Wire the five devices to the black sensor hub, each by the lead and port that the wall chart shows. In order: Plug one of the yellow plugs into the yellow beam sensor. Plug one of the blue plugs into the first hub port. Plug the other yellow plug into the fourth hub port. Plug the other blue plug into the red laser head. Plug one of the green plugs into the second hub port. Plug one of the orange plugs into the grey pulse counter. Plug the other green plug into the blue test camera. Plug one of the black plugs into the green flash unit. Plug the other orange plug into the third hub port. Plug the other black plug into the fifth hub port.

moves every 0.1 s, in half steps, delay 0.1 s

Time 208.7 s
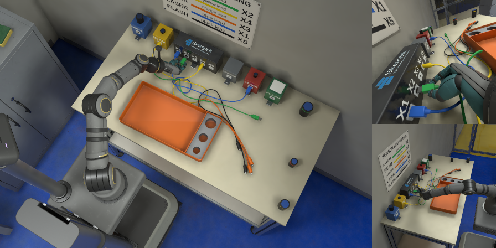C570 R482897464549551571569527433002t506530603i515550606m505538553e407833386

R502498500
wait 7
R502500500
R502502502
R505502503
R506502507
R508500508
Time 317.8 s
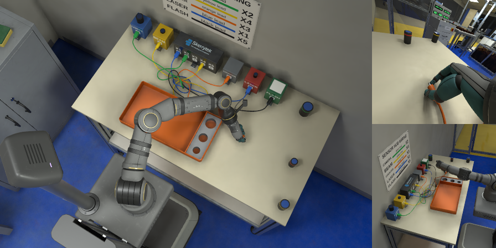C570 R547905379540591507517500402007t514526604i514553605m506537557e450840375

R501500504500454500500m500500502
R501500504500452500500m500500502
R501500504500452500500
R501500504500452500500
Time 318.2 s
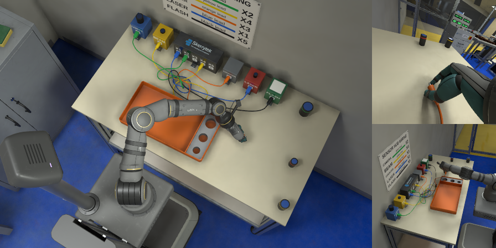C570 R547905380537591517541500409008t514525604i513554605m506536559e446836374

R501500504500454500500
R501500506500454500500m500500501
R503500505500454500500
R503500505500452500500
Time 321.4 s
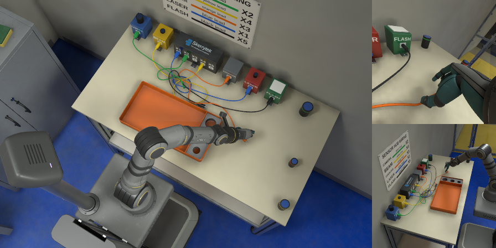C570 R546896381507591540599500484029t513510604i513568606m506536562e461805341

hold
R498494500502512500500t500503500i500497500
R498486498504524499500t500505500i500495500
R496484499504534499500t500505500i500495500
R496486501506540499500t500504500i500494500
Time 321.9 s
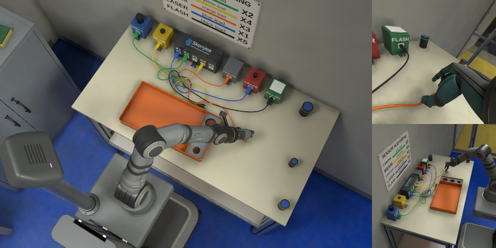C570 R546895381510591541597500476024t513513604i513565606m506536562e456806346

R496490501505544497500t500504500i500495500
R496490501507546496500t500504500
R496490501507546494500t500504500
R496490501505546495500t500507499i501491498
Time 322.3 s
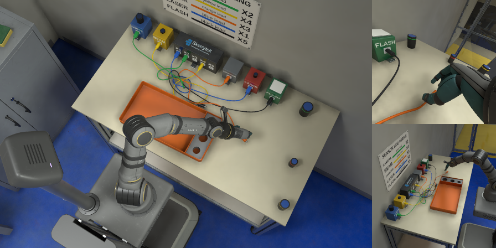C570 R545893381521589540588501452017t513518604i513559606m506536562e446811357

R497492503505546495500t500501500i500499500
R495490503505546495500e459550548
R494492501505546495500e466550542
R494492501505546493500t500499500e472550539
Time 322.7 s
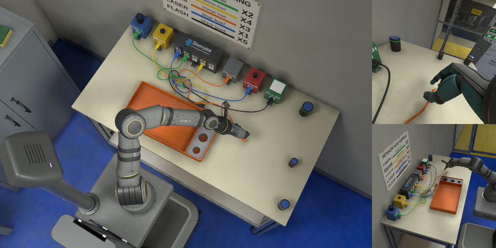C570 R545891381534587536571501430014t513520604i513557605m506536562e439820365

R494494501505546493500
R493494504503546493500
R492496502503546493500
R492496502503546493500
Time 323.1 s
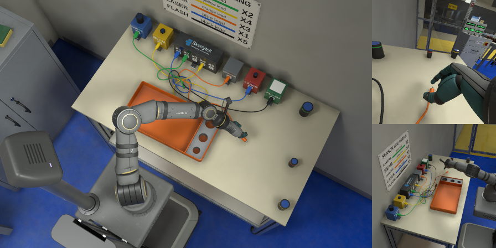C570 R544890381545585528553500415015t513520604i513558606m506536562e436826370

R492498502503546493500
R492500502503546493500
R490502502500544492500
R490504502500544492500
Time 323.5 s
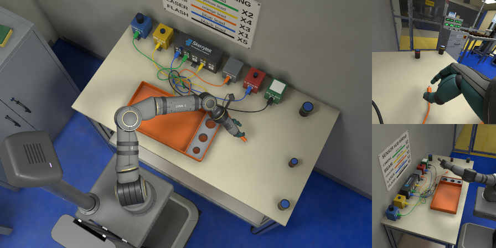C570 R543890381555582516528500404015t513520604i513558606m506536562e436834374

R492506502500546492500
R494506501501546494500
R496508501501546494500
R497508503499544494500
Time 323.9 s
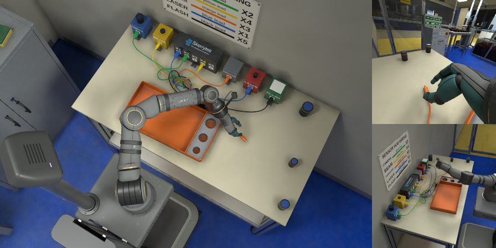C570 R541890381561579501501500400015t513520604i513558606m506536562e440842376

R497508503499544494500
R497508503498546492500
R498508502498546492500
R498512502499544494500
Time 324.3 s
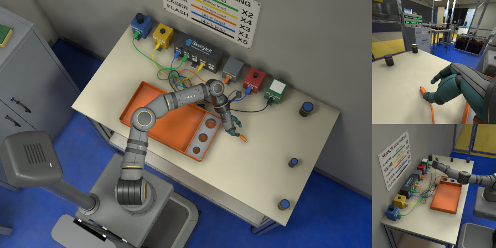C570 R541892381562577483474500403015t513520604i513558606m506536562e448848377

R494526499497532497500
R487538499498518498500
R489532498
R494518499
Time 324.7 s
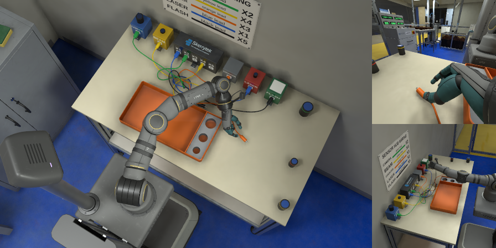C570 R539895381560574470455500411015t513520604i513558606m506536562e458853375

hold
hold
hold
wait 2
R516508490
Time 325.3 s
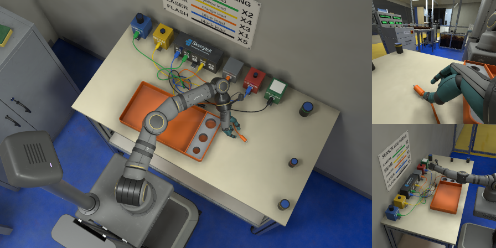C570 R538898381559574469454500411015t513520604i513558606m506536562e457854375

R529516483
R535524480500502500500
R528528486
R518530490
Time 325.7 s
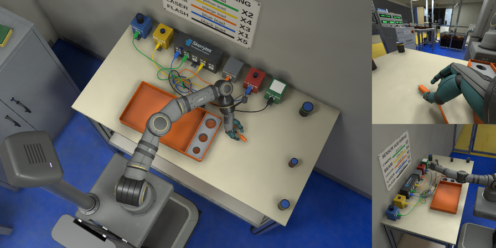C570 R543901378559574469454499411015t513520604i513558606m506536562e462857374

R511530494
R507522496
hold
hold
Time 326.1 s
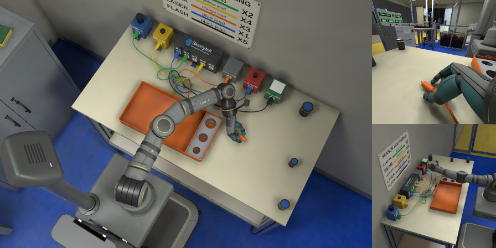C570 R545905377559574469454500411015t513520604i513558606m506536562e464859373

Rt500502500i500497500
Rt499504500i500495500
Ri500494500
Rt499504500i500494499
Rt499504500i500493499
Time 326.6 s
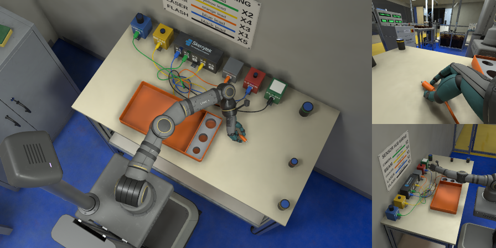C570 R545905377559574469454500411009t513523604i513553606m506536562e464859373

Ri500494500
Rt499502500i500499500
Rt500508498i501493498
Rt501516495i503486494m500500498
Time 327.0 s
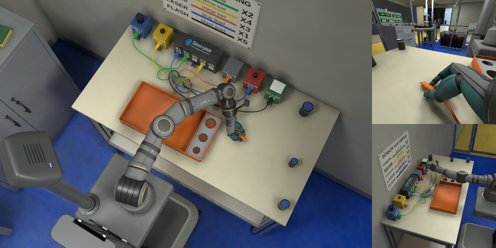C570 R545905377559574469454500411007t514524605i513550606m506536562e464859373

Rt502522491i504480490m500500497
R500498500t501521492
R500478500t501522492i503480491m500500497
R500456500t500518494i503482493
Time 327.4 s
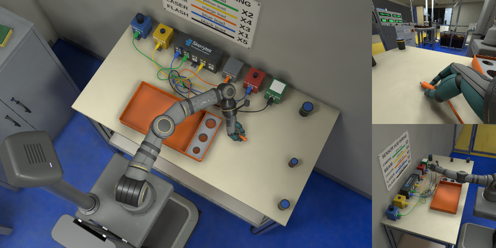C570 R545905377559574469454500411003t514527604i513549605m506536559e464859373

R500444498t501512496i502489496m500500497
R500448498t502508498i500490497
R500464500m500500497
hold
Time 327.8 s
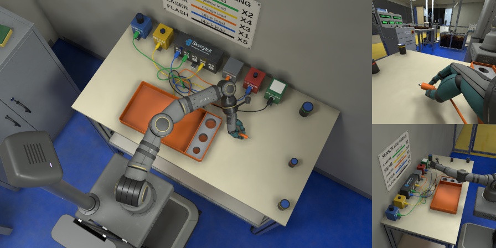C570 R545896377559574469454500411004t512526604i515549606m506536556e463854373

Rt503510497m500500498
hold
hold
R490478512500492500500i500491496m500501499
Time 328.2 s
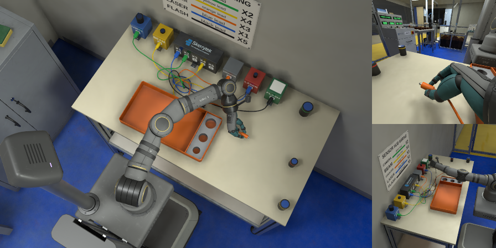C570 R545895377559574469454500411004t513526604i514549606m506536554e463854373

R480458529500484500500
R467444544500472500500
R459446554500462500500
R452456562500456498500e403468517
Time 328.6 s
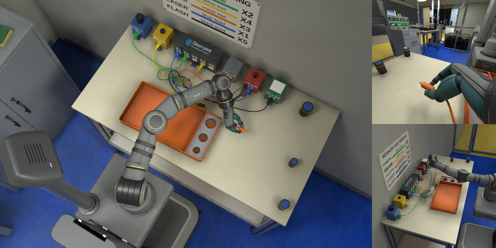C570 R540888384563574477466500406004t514526604i513549605m506537553e454849376

R447468567500454498500e403478513
R444482570500454498500
R442492570500454500500
R440498571500454500500
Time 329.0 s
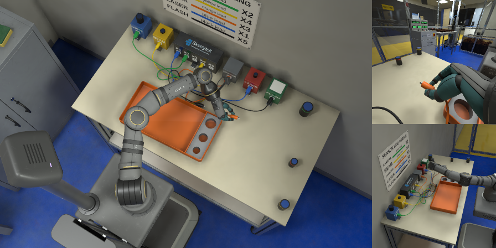C570 R532884395567574493490500401004t514526604i513549605m506537553e441846377

R440500573500454500500
R440500573500454498500
R442500572500454498500
R442498572502454498500
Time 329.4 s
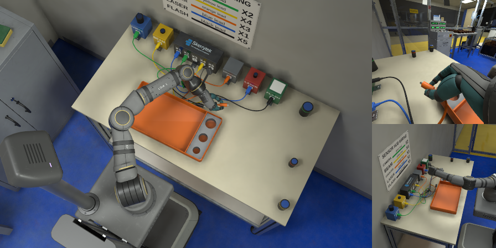C570 R520884409567573514521500402004t514526604i513549605m506537553e424843375

R444498572502454500500
R444500572502454500500
R444500570500454500500
R444500572500454500500
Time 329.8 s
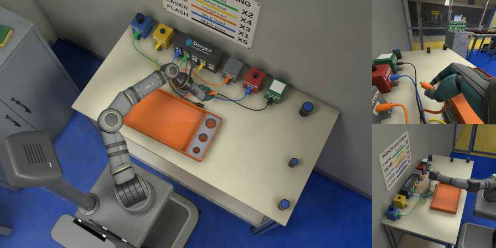C570 R510884422561573532546500411004t514526604i513549605m506537553e415841372

R444500572500454500500
R444500572502454500500
R444500572502454500500
R444498572502454500500
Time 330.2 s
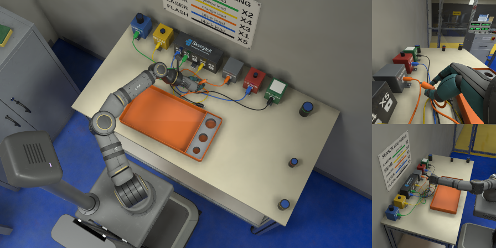C570 R500884435550572547569500427004t514526604i513549605m506537553e410839369

R446500573502454500500
R452506572502456500500
R458514569502460500500
R474532561500472500500
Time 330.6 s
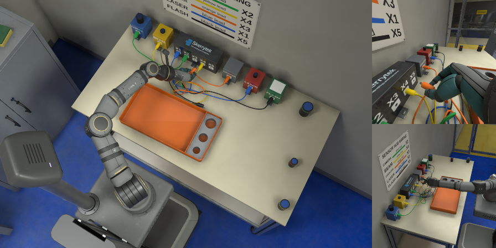C570 R490885448537572559585500447004t514526604i513549605m506537553e408838368

R489548554t502510497i502489496
R503556542t502509498i501490497
R511556532
R513544524
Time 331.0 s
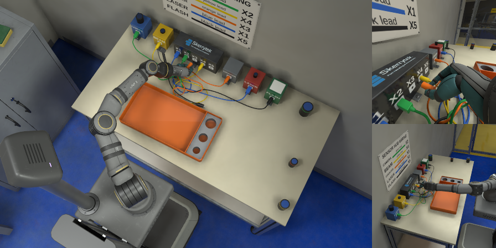C570 R489893456533572561588499453004t514526604i513549605m506537553e412844372

R512530518
R508514510
hold
hold
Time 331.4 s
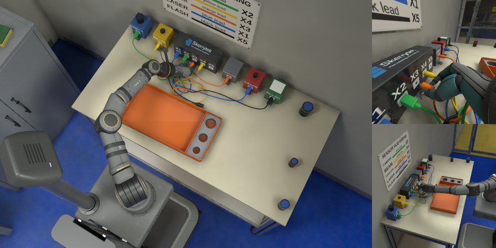C570 R491897459533572561588500453004t514526604i513549605m506537553e414848374

R502500500
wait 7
R502498500
hold
hold
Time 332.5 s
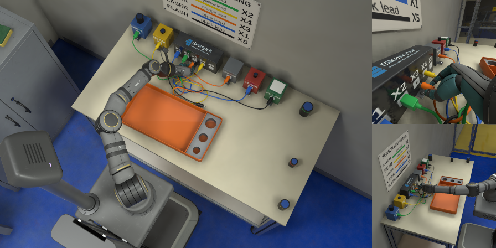C570 R491897459533572561588500453004t514526604i513549605m506537553e415848374

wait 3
R502496502504494499500
R503496503507490496500
R501496504
hold
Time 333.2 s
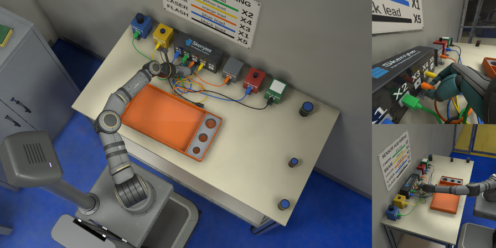C570 R491897459531570564590500456004t514526604i513549605m506537553e414847373

R502498500
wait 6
R502500502
R504502501
R507502503
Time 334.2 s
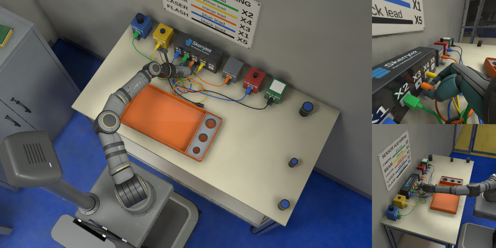C570 R491897460531570565590500457004t514526604i513549605m506537553e413847373

R507500505
R508500508
R506500511
hold
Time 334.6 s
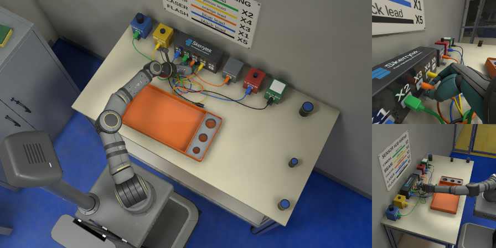C570 R492897461531570565590500457004t513526604i513549605m506537553e414848374

Rt503511497i502489496
Rt503513496i502487495
Rt504515495i503485494
Rt504517494i503483493
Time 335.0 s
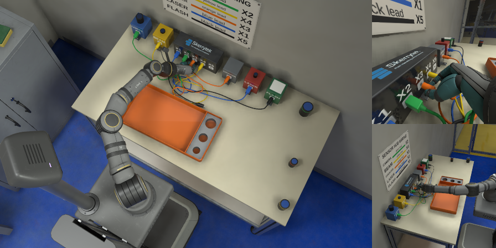C570 R492897461531570565590500457004t514527604i513549605m506537553e415849374

Rt504519493i504481492
Rt504521491i504479490
hold
hold
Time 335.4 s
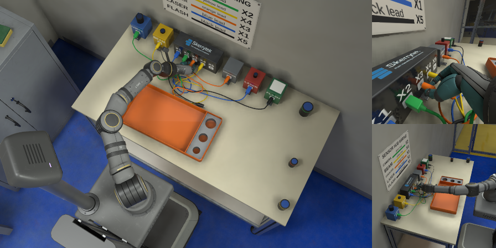C570 R492897461531570565590500457003t514528604i513549605m506537553e415849374

Rt503520492
hold
hold
R508500510t503522491i505477489
R512502518t503523490i505476488
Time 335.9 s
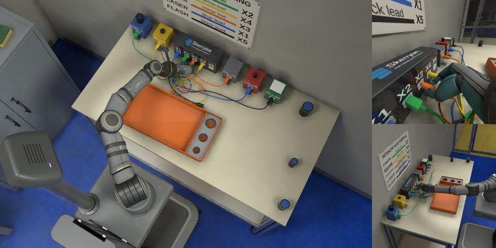C570 R492897461531570565590500457003t514528604i513549605m506537553e415849374

Rt504524490
hold
R506502511
hold
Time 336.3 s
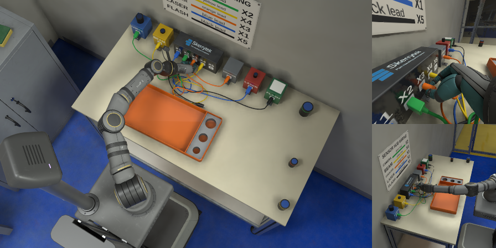C570 R493897462532570564590500456003t512528604i513549605m506537553e417849375

hold
hold
hold
hold
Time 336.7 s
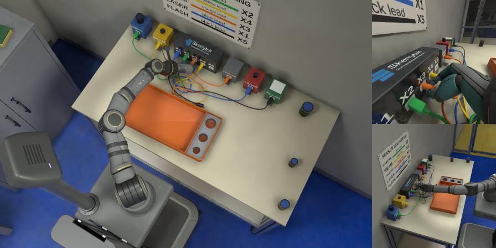C570 R493897463531570564590500457003t513528604i513549605m506537553e418850375

hold
R502500500t507532483i507468480
R499500494t507534481i508467478
Rt507535480i508465477
R501498496t505528487i506472485
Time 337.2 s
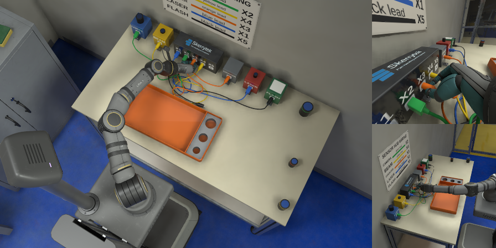C570 R493897462531570565590500457002t514528604i513548605m506537553e417849375

Rt501510497i502490497
Rt499500500i500501500
Rt499499500i500501500
Rt499498500i499501500
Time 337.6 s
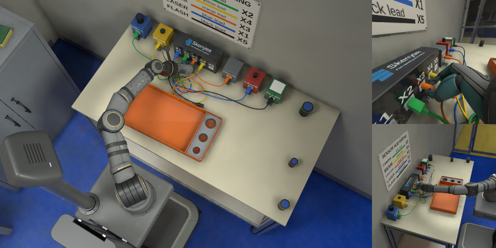C570 R493897462531570565590500457006t514526604i513551606m506537553e417849375

Rt499498499i499502499
Rt499495499i499506499m500500501
Rt499494500i500507500m500498503
Rt500496501m500499506
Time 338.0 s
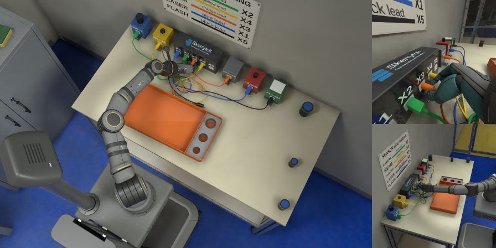C570 R493897462531570565590500457011t513523604i513554605m506537553e417849375

Rt500499501
R500498498m499500505
R496484493m499501504
R493468485m500500502
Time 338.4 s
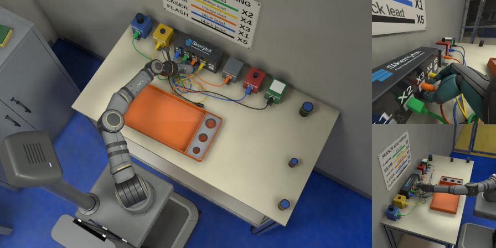C570 R492896462531570565590500457014t513520605i513558605m505536560e416848374

R489454476m500500502
R484450467m500500501
R482454465
R483464467
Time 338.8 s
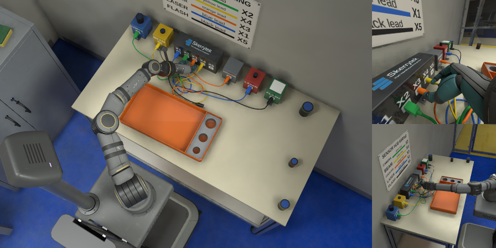C570 R490890458531569565590500457014t513520605i513558605m505536562e413844372

R489476478
hold
R499496496500500500500
hold
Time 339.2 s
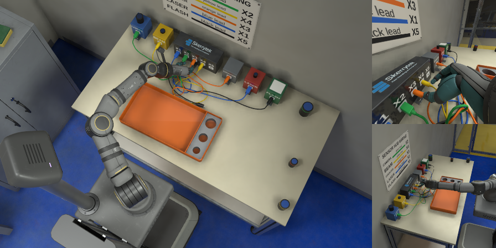C570 R488886454531569565590500457014t513520605i513558605m505536562e408839369

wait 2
R507498486489500505500t500505500i500495500
R514498470480502511500
R521496456469502517500t500505500i500495500
R524494450463502518500t499505500i500494500
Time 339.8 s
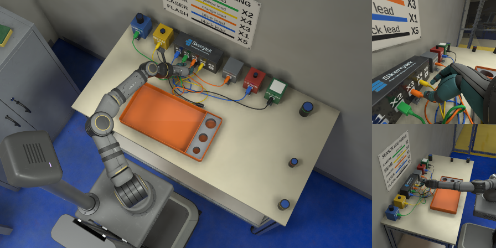C570 R489886452530573561590499457010t513524605i513555606m505536562e410837368

R523494448460502521500t499504500i500495500
R523494448458502522500t500503499i500496499
R525496445458502522500t502515495i503485494m500500498
R525496447460502521500t501503499i501496499m500501500
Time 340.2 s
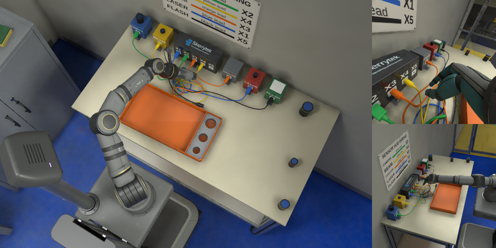C570 R492886443521588543590500456002t513528604i513549605m505536562e416830368

R525496445460502521500t501510497i502490497m500500499
R525496447460502523500t501509496i501491496m500500497
R523496448460502523500t501508497i501492497m500500497
R525498447460502523500t499495502i498506502m500500502
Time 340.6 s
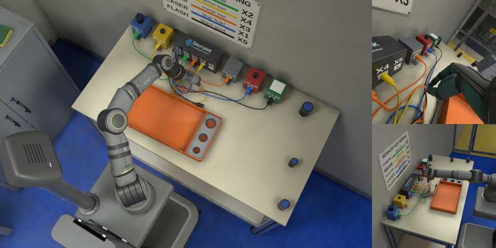C570 R496885433510598520589500455000t513534603i515542604m505537560e424827369

R523500448458502522500i499507502m500500502
R525502447458502522500
R523510448460502521500m500500501
R522520450462502523500
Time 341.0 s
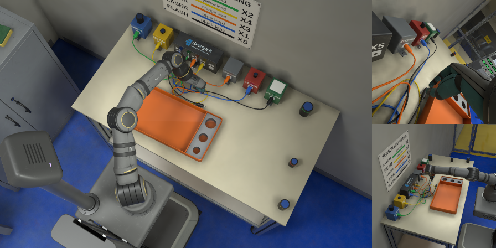C570 R499885424498600495589499454000t512530604i514548605m505537561e433829371

R517532457471500517500m500500501
R515538466482500510500
R507530478
hold
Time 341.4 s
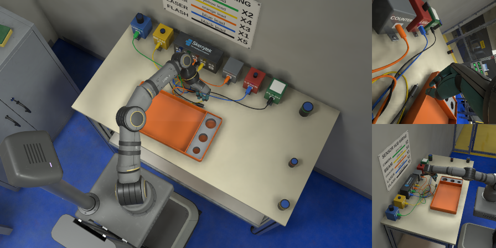C570 R503891415488596476589500453001t512530605i514549605m505537562e439833373

hold
hold
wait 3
R502502500502492500500t500494500i499505500
R500504500506484499500t500489500i499511500
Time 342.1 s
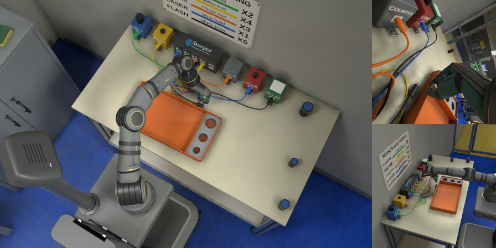C570 R503892414488596476589500453001t512529605i514549605m505537562e438833373

R498508502507474496500t500484500i499516500
R497510503509468496500
R497510503511462495500e456468479
R497510503514460497500e458466476
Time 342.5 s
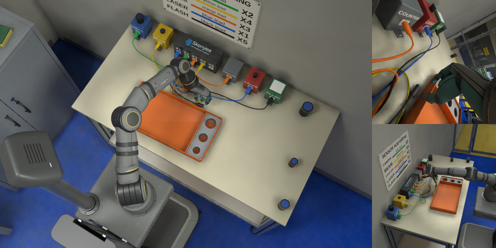C570 R503893415492597478594500465022t512516605i513563605m505537562e434829371

R496510501514460497500e463464473
R496512501514460497500
R498516500512462497500
R498520500512466499500
